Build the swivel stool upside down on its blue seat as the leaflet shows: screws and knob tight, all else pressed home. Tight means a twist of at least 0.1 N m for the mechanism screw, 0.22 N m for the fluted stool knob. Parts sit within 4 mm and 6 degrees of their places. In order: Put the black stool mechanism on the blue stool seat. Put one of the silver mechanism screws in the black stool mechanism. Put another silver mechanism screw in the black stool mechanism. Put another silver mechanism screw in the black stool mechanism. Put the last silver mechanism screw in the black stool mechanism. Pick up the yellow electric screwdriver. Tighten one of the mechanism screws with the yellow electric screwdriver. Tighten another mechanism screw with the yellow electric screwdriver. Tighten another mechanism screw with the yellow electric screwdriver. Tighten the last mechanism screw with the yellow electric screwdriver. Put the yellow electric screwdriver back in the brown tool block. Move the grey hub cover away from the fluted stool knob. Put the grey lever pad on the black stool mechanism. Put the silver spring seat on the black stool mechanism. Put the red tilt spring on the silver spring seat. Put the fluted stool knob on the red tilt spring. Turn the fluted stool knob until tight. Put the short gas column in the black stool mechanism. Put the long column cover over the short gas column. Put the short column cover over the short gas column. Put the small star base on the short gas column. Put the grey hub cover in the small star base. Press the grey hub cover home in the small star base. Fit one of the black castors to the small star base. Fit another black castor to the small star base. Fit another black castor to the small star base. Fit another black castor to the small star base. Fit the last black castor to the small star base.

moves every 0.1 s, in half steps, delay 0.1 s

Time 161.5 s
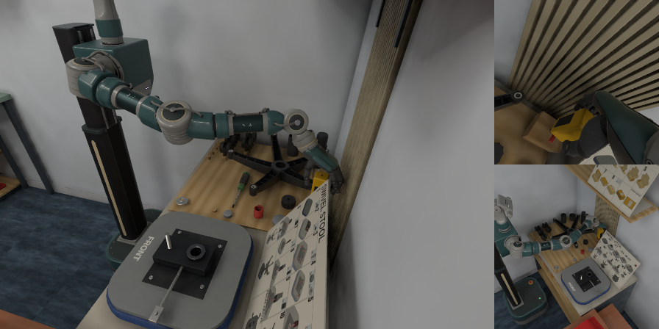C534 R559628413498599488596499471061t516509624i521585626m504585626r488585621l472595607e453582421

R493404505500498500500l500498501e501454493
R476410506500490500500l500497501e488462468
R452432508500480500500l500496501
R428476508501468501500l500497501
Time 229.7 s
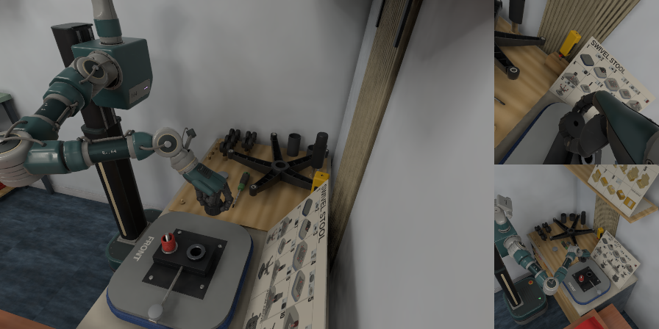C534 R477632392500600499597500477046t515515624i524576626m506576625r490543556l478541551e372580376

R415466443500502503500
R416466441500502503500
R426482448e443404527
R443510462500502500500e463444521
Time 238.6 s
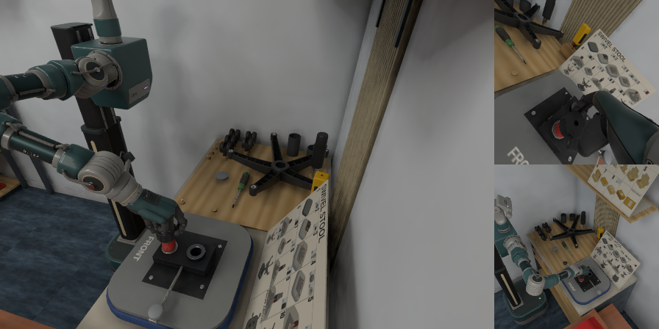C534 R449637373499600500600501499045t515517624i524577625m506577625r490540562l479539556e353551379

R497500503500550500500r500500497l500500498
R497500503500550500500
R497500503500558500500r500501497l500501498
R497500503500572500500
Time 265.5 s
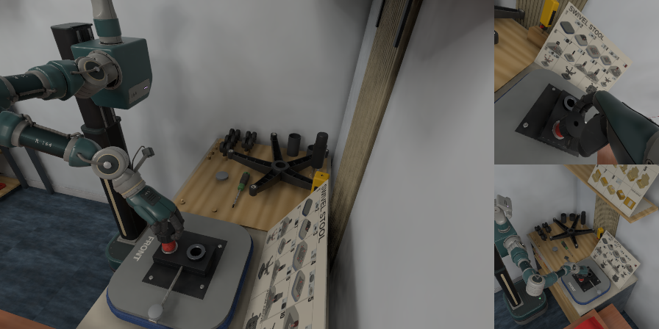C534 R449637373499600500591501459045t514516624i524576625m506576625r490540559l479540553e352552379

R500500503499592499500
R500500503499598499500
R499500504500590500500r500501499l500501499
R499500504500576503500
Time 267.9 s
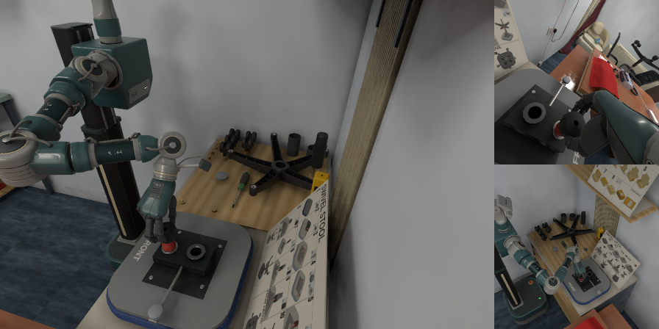C534 R449637373500600500471500404045t515517624i524577625m505577625r490542556l478542551e377582376

R500500503501486501500t499499500i500501500
R500500503501478501500t499498500i500501500m500501500
R499500501500464500500t499498500i500501500m500502500
R497498503500440500500t500494500i500505500m500505500r500499501l500499501
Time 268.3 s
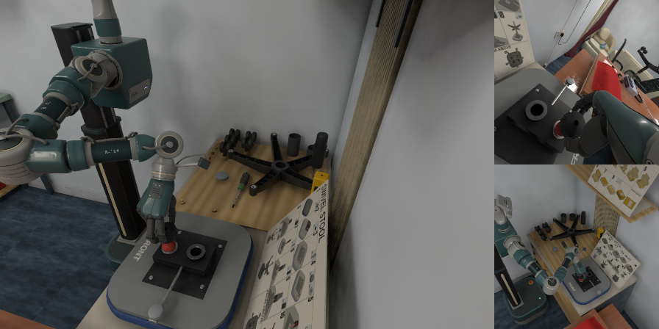C534 R449637373499600500479500402049t515514624i524579625m505579625r490542556l478542551e375580376

R497498503500418500500t500490500i500511500m501511500r501497503
R497498500500408500500t500493500i500509500m501509500r500498506l501498505
R497496500500404497500t500497500i500503500m501503500l501499504
R499496501500404497500r500500503l501498504
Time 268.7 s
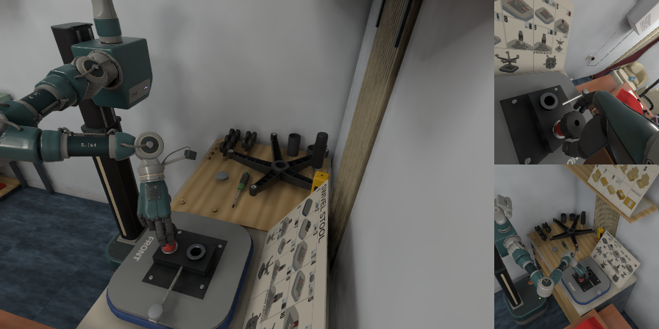C534 R449637374498600500535501406068t515506624i524589626m506589626r490540559l478540553e363568376

R497498503501406499500r500500502l500500504
R499498501501418499500r500500502
R500496500501428499500r500500502l500500502
R500496500500436500500r500500502l501500501
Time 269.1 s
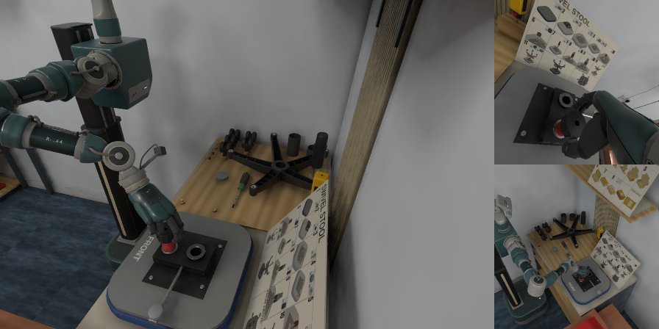C534 R449638374498600500585502448067t515506624i524588626m506588626r490540563l478539558e353554379

R500496500500442497500r500500502
R500498500500448497500
R500498500500460497500
hold
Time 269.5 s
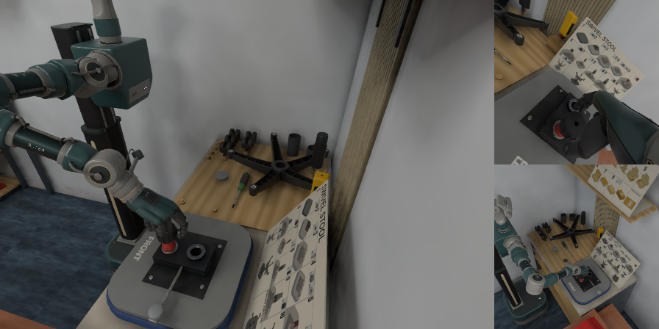C534 R449637373499600500599501489067t515506624i524588626m506588626r490540565l479539559e353549379

R499498504500494500500
hold
hold
Rt500505500i499496500m500495500
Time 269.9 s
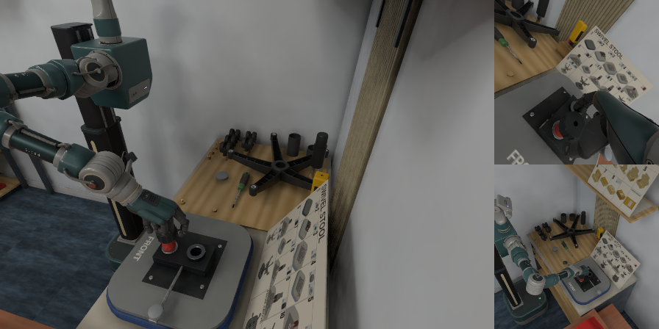C534 R449637373499600500600501498067t515506624i524588626m506588626r490540566l479539559e353549379

hold
Rt500505500i500496500m500495500
Rt500505500i500496500m500495500
Ri500496500m500495500
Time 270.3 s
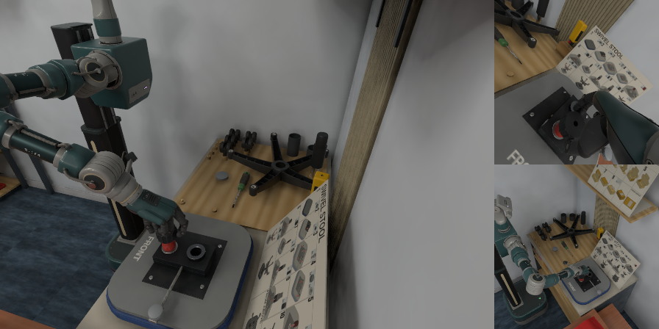C534 R449637373499600500600501498057t515511624i524583626m506583626r490540566l479539559e353549379

Rt500504500i500495500m500495500
Rt500504500i500495500m500494500
Rt500504500i500495500m500499500
R500500503500508500500i500498500m500497499
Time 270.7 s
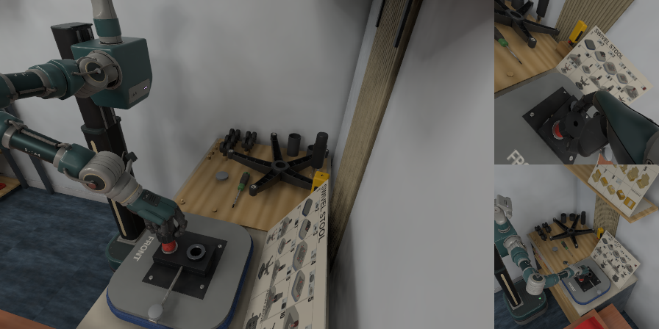C534 R449637373499600500600501498049t515514624i524578626m506578626r490540566l479539559e353550379

R497500503500528500500t501520497i499491499m500490497r500501498l500500498
R496500504499544501500t503535490i498484496m499483494r500500497e496500502
R499500504500554500500t504540487i498479495m499480493r500500497l501500497e490524499
R499500504500560500500r500500497e490540496
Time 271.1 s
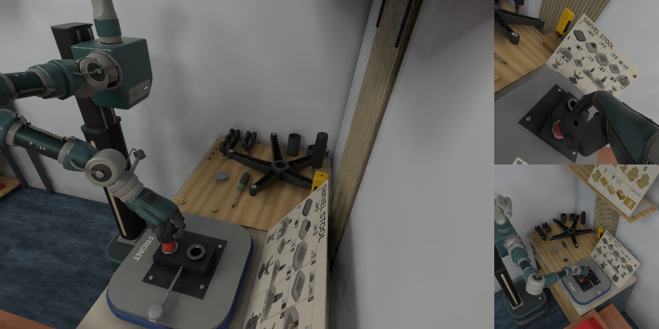C534 R449637373498600500597502476045t514517624i524577625m506577625r490540563l479539558e353549380

R500498503500566500500t505540487i498477495m500478493r500500497l501500498
R502498504500578500500r500500497l500500498
R502500504499590499500t506540486r500500497l500500498
R502500504499596499500
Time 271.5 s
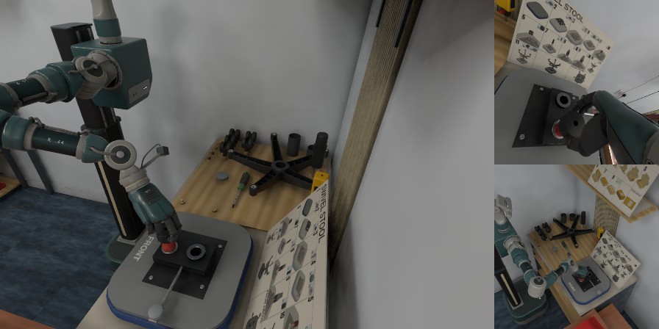C534 R449637373499600501572501430044t514517624i524577625m506576625r490540560l479539555e354557378

R502498504500598500500r500501498l500501498
R502500504500598503500
R502500504499594501500e578566494
R500498506499582501500t507541486i497479495r500501498l500501498
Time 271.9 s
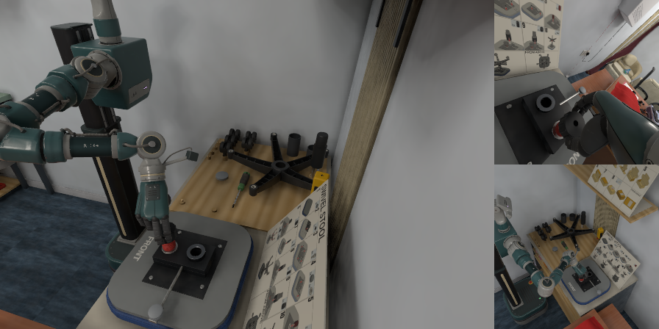C534 R449637373500600500509500400044t514517624i524576625m506576625r490541558l479540553e366572375

R502498504500564503500
R502498504501536501500
Rr499502499l500501500
R502498504500502500500
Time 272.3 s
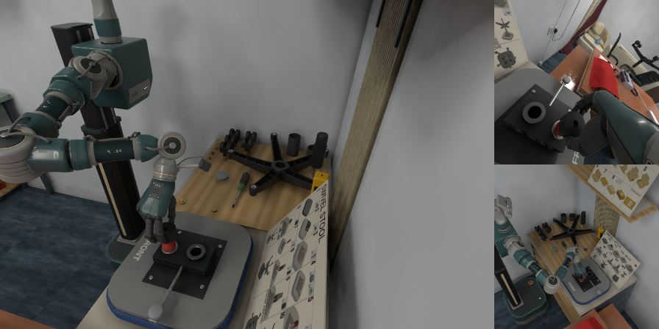C534 R449637373499600500471500404044t514517624i523577625m506576625r490541556l478541551e377579375

hold
R502498504
R500498503500500500500
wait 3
R500498503500496500500t505532491i499483496m500484495
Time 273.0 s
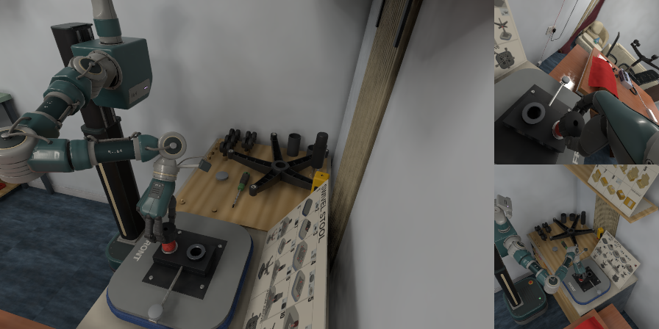C534 R449637373499600500470500405044t514517624i523577625m506576625r490543556l478542551e378580375

R502498504500490500500t502511498i500494499m500494499
R502498504500488500500t500499500i500501500m500501500
R502498504501484501500i499501500m500501500
R502498504501474501500t500499500i499502500m500502500
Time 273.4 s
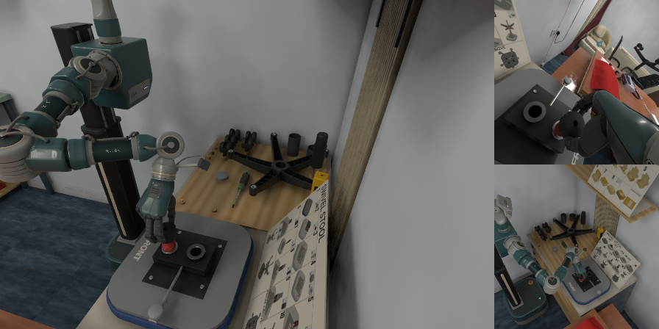C534 R449637373499600500476499403048t514515624i524578625m506577625r490543556l478542551e377579375

R502498504500458500500t500499500i500502500m500502500
R500500503500432500500t500494500i500505500m500505500r500499501l500499501
R497500503500406500500t500490500i501510500m501511500r500499502l500500503
R496498502500394500500t501492500i500508500r500498506l500499504
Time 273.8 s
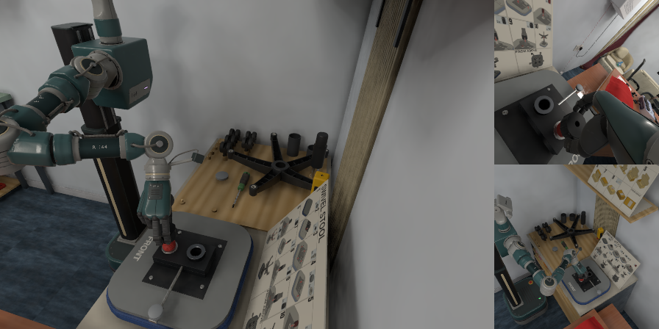C534 R450637373499600500506500400053t514513624i523581626m506581626r490543556l478542551e370574375

R496498502500392500500t501496500i500503500m501504500r500499504l501498506
R497498503501398499500t501500500i500499500m500499500r500497504
R497498503501406499500t500501500r500498503l500500502
R499498501501420499500r500499503l500500502
